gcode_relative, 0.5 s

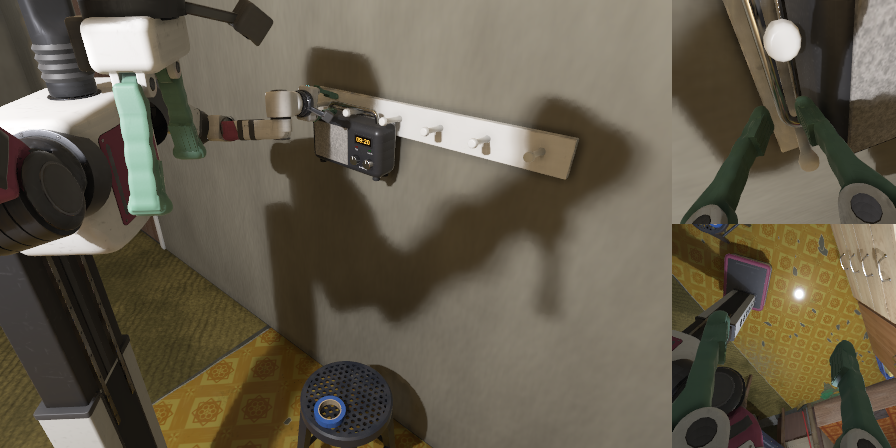R 270 -286 1441, 0 0 -100, 0 -100 0, 100. L 433 576 1272, 63 75 -21, -13 -16 -98, 24. Camera 400 -631 1585, 3 86 -51, 100 -4 -1

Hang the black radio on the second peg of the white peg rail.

T2 G91 G1 X12.9 Y14.9 Z-4.4
